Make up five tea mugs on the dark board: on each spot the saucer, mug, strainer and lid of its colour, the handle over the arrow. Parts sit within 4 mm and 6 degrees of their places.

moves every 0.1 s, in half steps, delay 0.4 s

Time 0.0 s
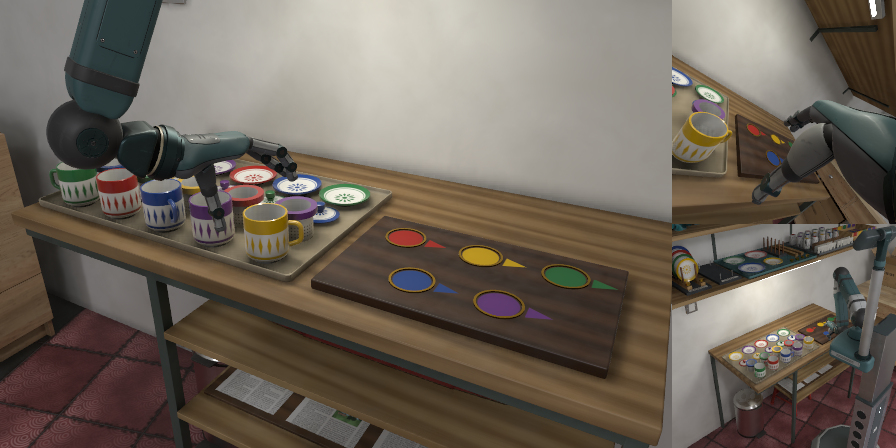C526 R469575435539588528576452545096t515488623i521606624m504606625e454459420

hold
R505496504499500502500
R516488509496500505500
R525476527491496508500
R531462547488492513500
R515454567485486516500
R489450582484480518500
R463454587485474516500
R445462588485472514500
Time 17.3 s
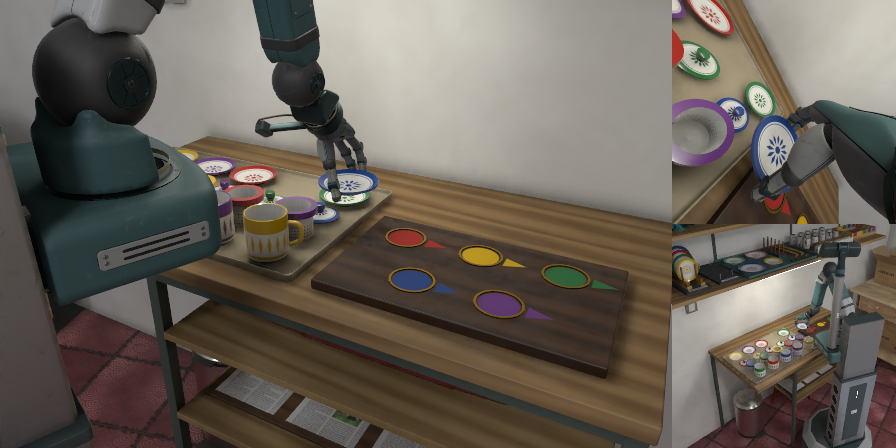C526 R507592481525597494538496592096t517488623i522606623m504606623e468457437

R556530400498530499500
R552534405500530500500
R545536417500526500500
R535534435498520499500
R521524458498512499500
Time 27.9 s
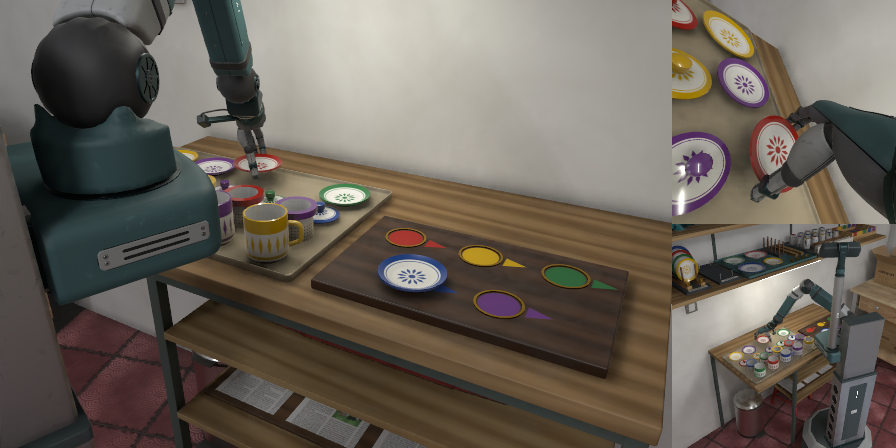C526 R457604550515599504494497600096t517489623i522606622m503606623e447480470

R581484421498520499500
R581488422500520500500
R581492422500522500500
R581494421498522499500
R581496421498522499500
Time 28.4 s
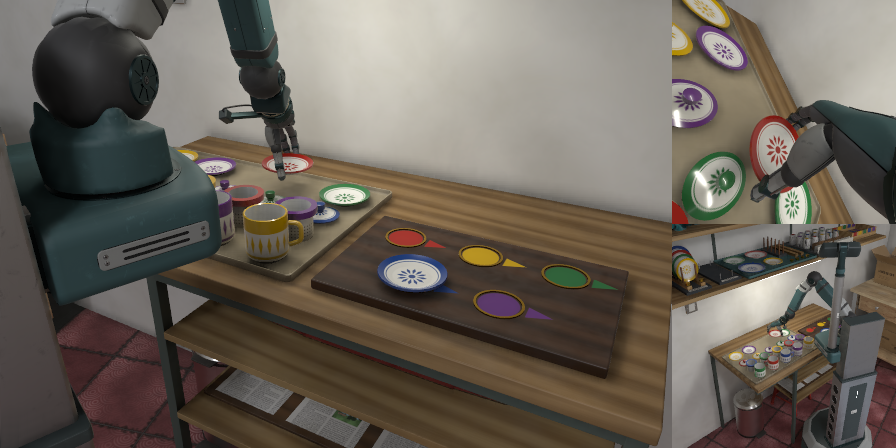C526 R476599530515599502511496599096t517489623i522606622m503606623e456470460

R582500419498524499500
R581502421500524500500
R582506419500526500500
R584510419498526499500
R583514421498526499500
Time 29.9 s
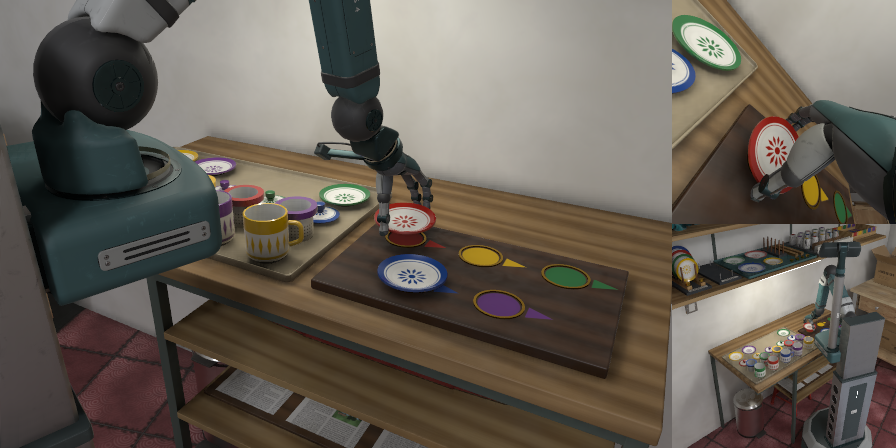C526 R528604479514599493562497578096t517489623i522606622m503606623e485469440

R500500500
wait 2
R500506500
R499514502
R499522502
R499524502
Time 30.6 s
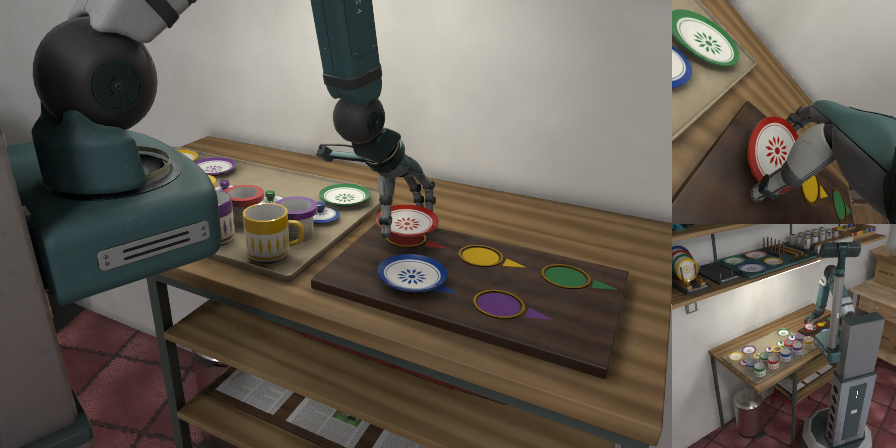C526 R528605479514599493562497578096t517489623i522606622m503606623e485469440

R500520500
R500510500
hold
hold
Rt500504501i500497501m500497501
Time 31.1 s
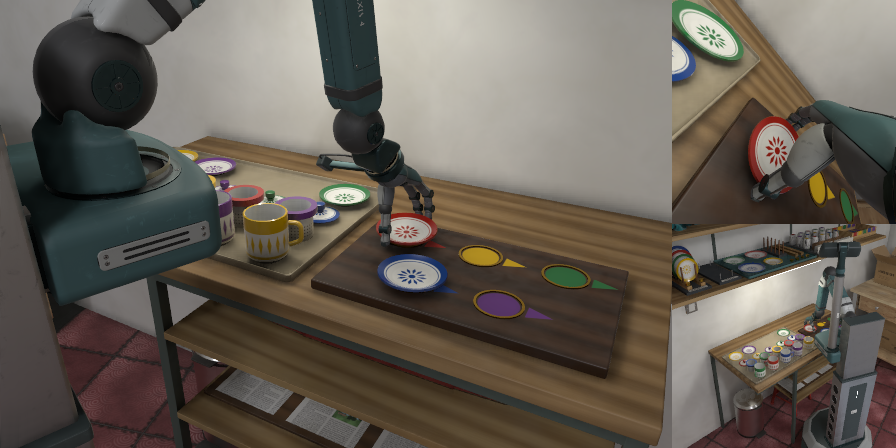C526 R528610479514599493562497578096t517489623i522606622m503606623e488473442

R500502500t501500500i500499500m500499500
Rt500498500i500502499m500502499
Rt500496499i500504497m500504497
Rt499492497i500510494m500508495
Rt498490494i499512493m500509495
Rt498491495i499512494m501509496
R500500500t499496497i499505498m501503500
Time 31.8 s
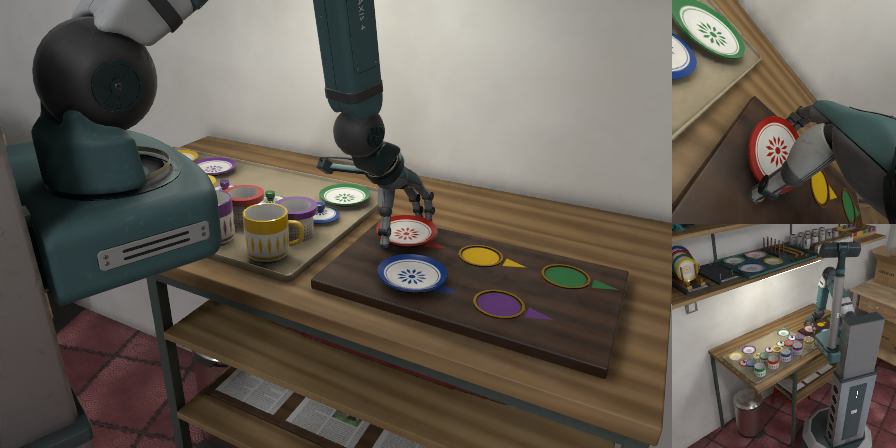C526 R528610479513599493562497578096t518486622i522608621m503608622e488474442

Rt499500499i500499502
Ri500495504
hold
hold
R500498500
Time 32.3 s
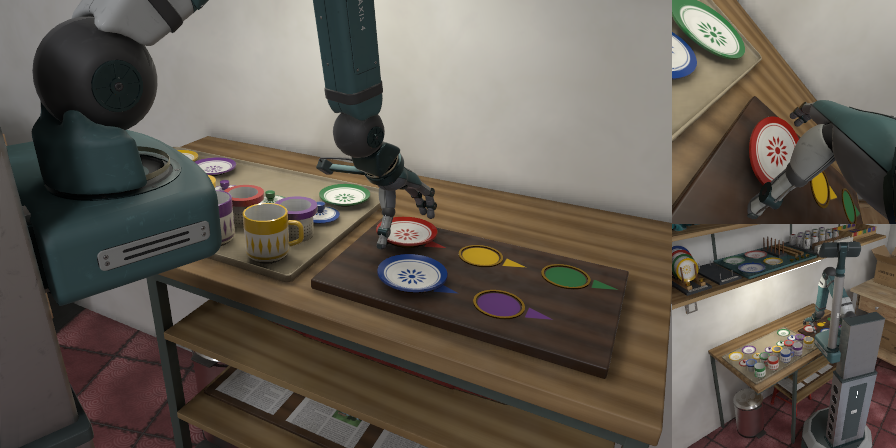C526 R528610479514599493562497578096t516477617i521620615m504617618e488474442

R500488500t501500500
R500478500
R501480498
R501486498t499500500
R500492500t499500500
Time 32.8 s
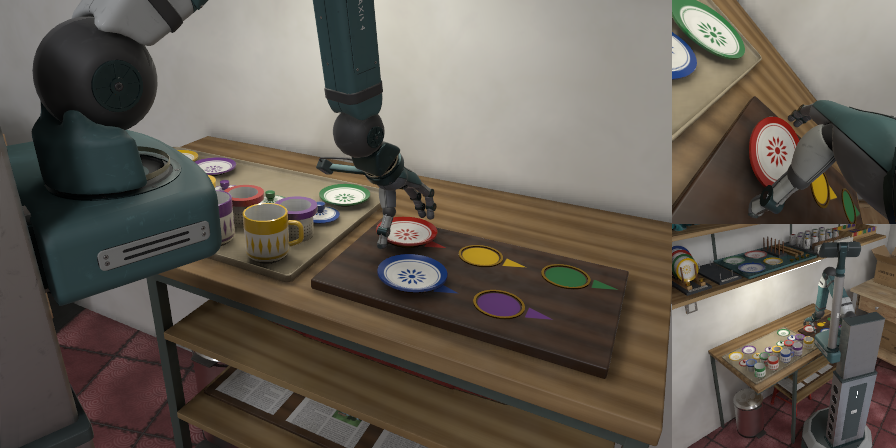C526 R528609479514599493562497578096t515477617i521616618m504617619e488473442

hold
R500498500
hold
hold
R492490506500496500500t500503502i500497502m500497502
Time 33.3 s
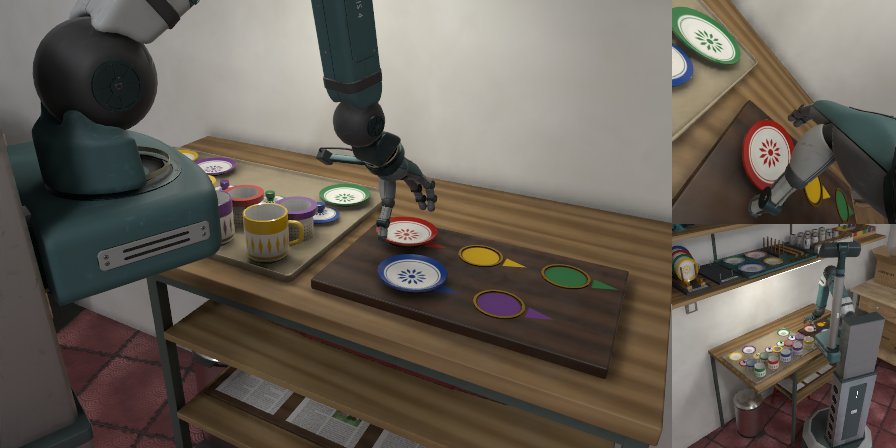C526 R528606479514599493562497578096t515478617i521616618m504617619e486470440

R482480517500494500500t500505502i500497501m500499500
R462472534500490500500t500502501i500497502m500497502
R445470550502484501500t500505501i500497501m500499500
R430470562502480501500t500512504i500492503m500495501
R421472572501478503500t500499500i500499500m499500500
R416474574501476503500t500505502i500496502m500498501
R413476578501476503500t500495498i500504499m500502500
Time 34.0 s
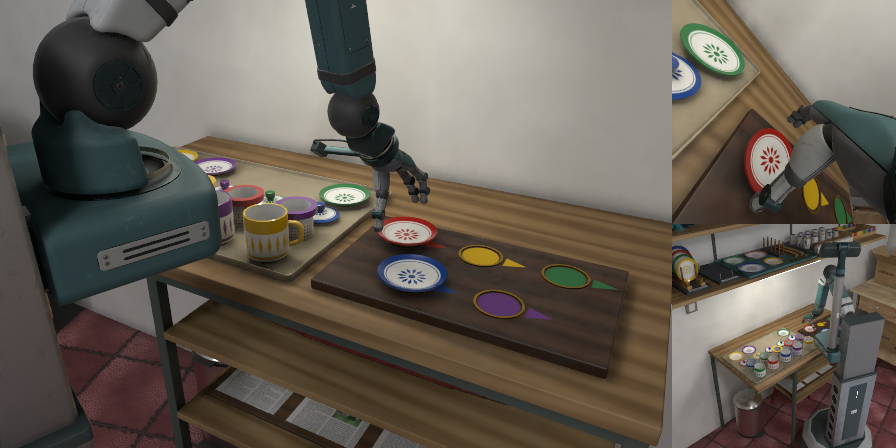C526 R522601484514599494558497582096t515481619i521613619m504614620e480466441

R411482579501476503500t500495498i500503499
R412484580501476503500m500501500
R411488579501476503500i500502499
R411490579501478503500
R411494577501478503500
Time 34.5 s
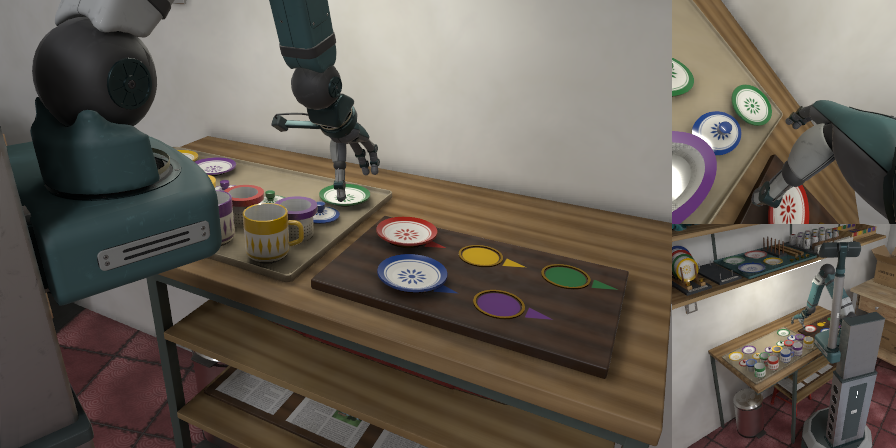C526 R502595502514599498539497592096t515486620i521610621m504613621e467462446

R411498579501478503500
R411500579501480503500
R411502577501482503500
R411504577501482503500
R409508576501482503500
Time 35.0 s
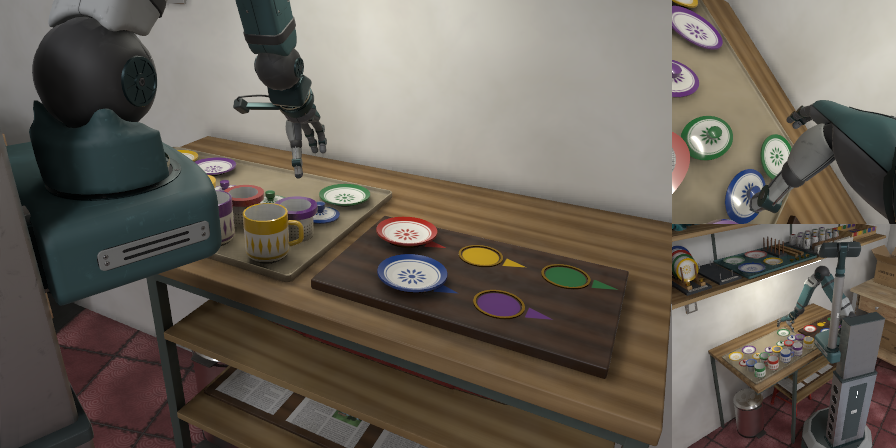C526 R480592522512599501519497598096t515480619i521613620m504613621e456464453

R411510577501484503500
R412512575501484503500
R414516576501486503500
R414520576501486503500
R416522574501488503500
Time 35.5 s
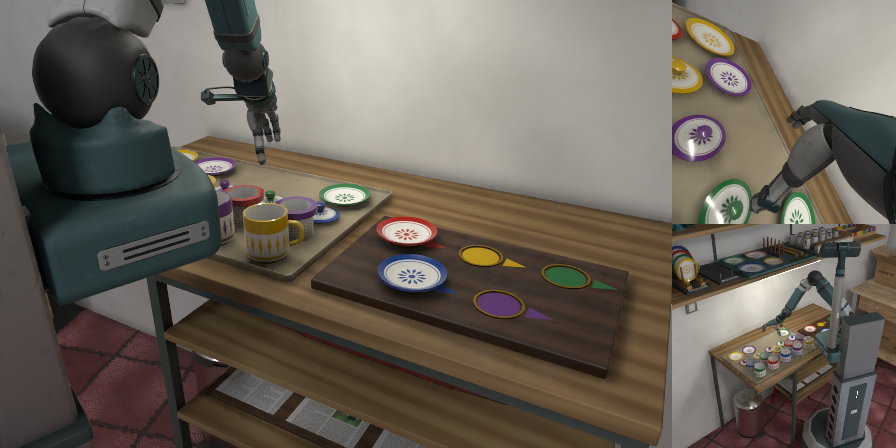C526 R457593543510599503502497600096t515480619i521613620m504613621e446471462

R419524571501488503500
R432526558501490503500
R446524546501494503500
R466516527501496503500
R483508514
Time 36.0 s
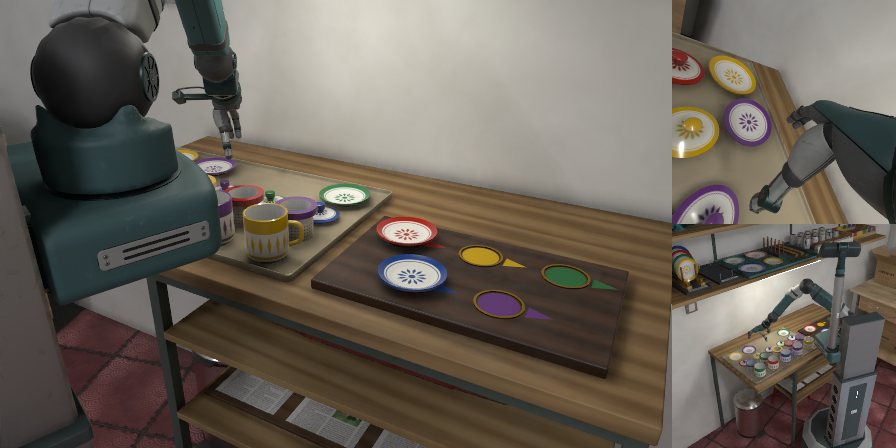C526 R435598562507600504490497599096t515480619i521613620m504613621e437484473

R492504504
R497502501
hold
R500500500
hold
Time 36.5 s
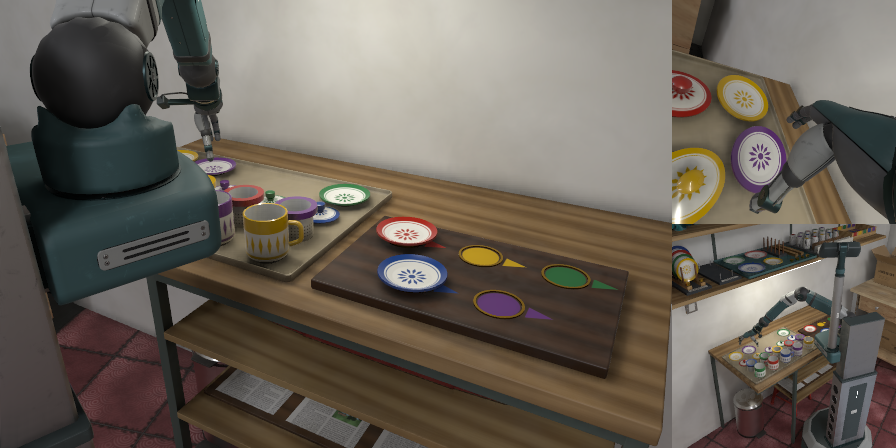C526 R425603571506600504485497599096t515480619i521613620m504613621e433491476

hold
R500506500
R500516500
R500530500
R500538500
R501540498
R500534500
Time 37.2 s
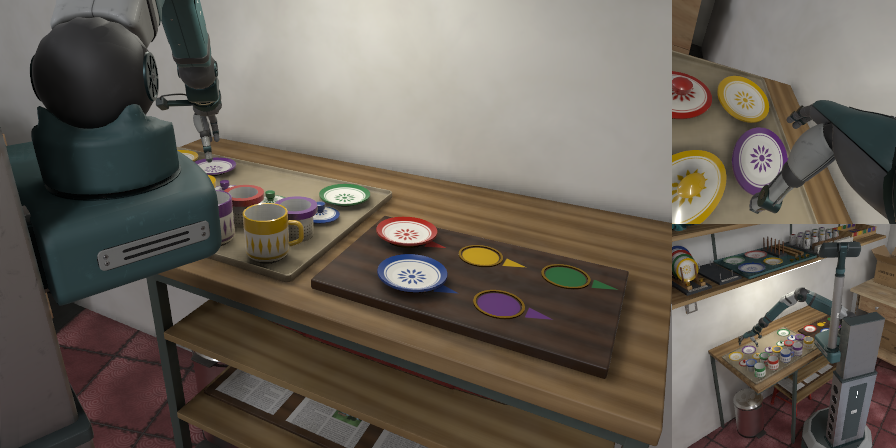C526 R424604571506600505486496599096t515480619i521613620m504613621e433493477

R500524500
R500514500
hold
hold
hold
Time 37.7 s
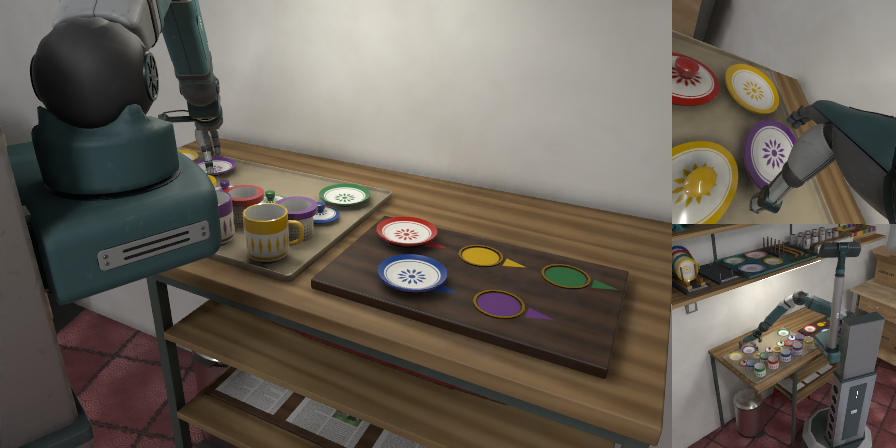C526 R424613571506600505486496599096t515480619i521613620m504613621e433499479

hold
Ri501498502m500498502
Rt500508503i501494502m500494501
Rt501508503m500494501
Rt501506503i500494502m500494501
Rt501508503i500494502m500494501
Rt500508503m500494501
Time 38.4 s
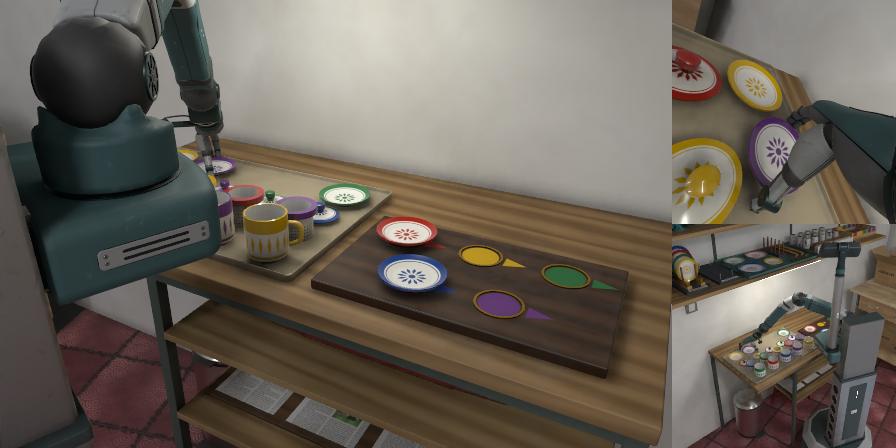C526 R424614571506600505486496599096t515480619i521612621m504613622e433499480

Rt500509503i500494502m500494501
hold
Rt500509503m499494501
Ri500495501
Rt500511502
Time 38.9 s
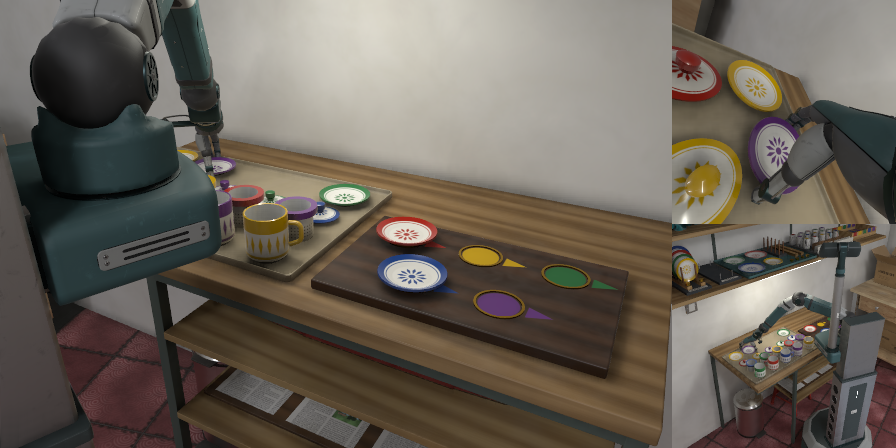C526 R424614571506600505486496599096t516487622i522605623m504605623e433499480

Rt500511503m500495500
hold
R500496500
R500490500
R500480500
R501474498
R501476498
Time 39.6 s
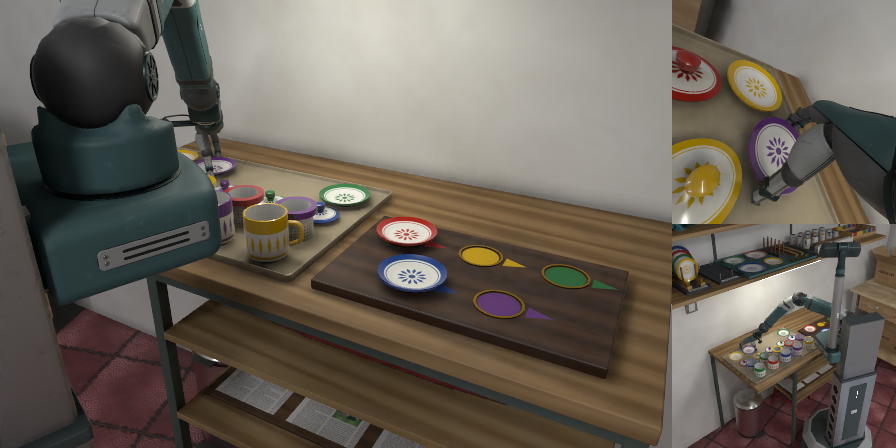C526 R424614571506600504486497599096t516486622i522605623m503605623e433499480

R502482501
hold
R500494500
hold
hold
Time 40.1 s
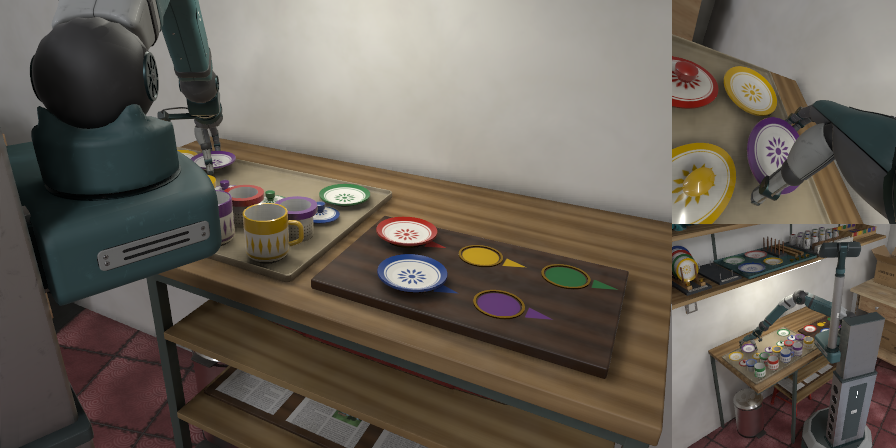C526 R424609571506600505486496599096t516486622i522605623m503605623e433495478

hold
R509492492
R519484481500502500500
R535474461500506500500
R549470444500508500500
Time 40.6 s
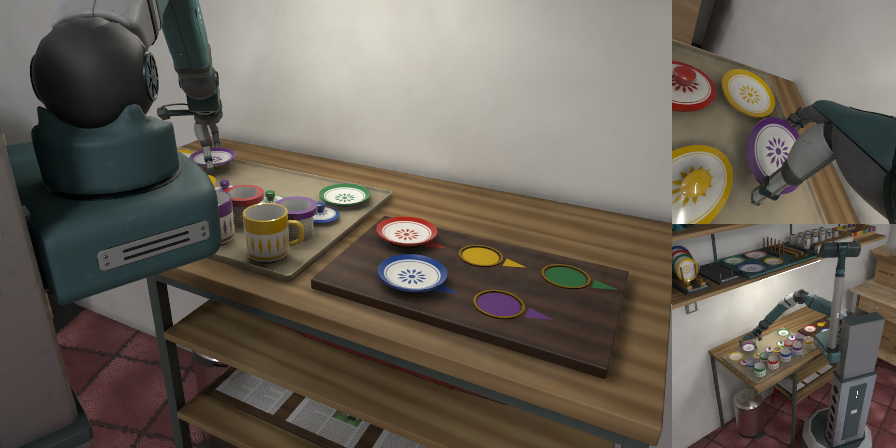C526 R424608571506600505486496599096t516486622i522605623m503605623e433495478

R563468432500510500500
R570470423498512499500
R574472418498514499500
R576474417498516499500
R578478417498516499500
